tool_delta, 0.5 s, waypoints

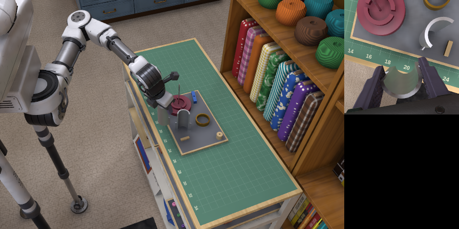R -24 962 862, 20 95 25, 76 1 -65, 48. Camera 1093, 0 76 65, 100 -1 0

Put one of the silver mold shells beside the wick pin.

R585462524486500541490
